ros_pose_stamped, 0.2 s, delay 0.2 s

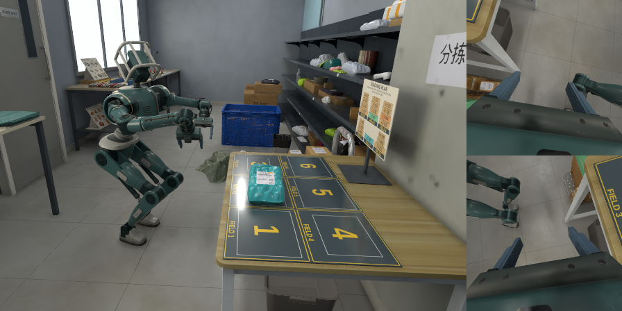R 536 -317 838, -15 55 -82, 97 26 0, 92. L 449 29 782, 15 -55 -82, -97 -26 0, 92. Base. Camera 1162 -1628 1307, -28 90 -34, 95 30 3
right_pose: {position: {x: 0.5362, y: -0.3167, z: 0.8382}, orientation: {x: -0.581, y: -0.757, z: -0.182, w: 0.236}}
right_gripper: {position: 0.0915}
left_pose: {position: {x: 0.4491, y: 0.0290, z: 0.7816}, orientation: {x: 0.757, y: -0.582, z: 0.237, w: 0.181}}
left_gripper: {position: 0.0919}
base: {forward: 0.0000, left: 0.0000, turn_left: 0.000}

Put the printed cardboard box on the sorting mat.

right_pose: {position: {x: 0.5366, y: -0.3165, z: 0.8379}, orientation: {x: -0.581, y: -0.757, z: -0.182, w: 0.237}}
left_pose: {position: {x: 0.4495, y: 0.0291, z: 0.7813}, orientation: {x: 0.757, y: -0.582, z: 0.237, w: 0.181}}
base: {forward: 0.0294, left: 0.0226, turn_left: 0.021}
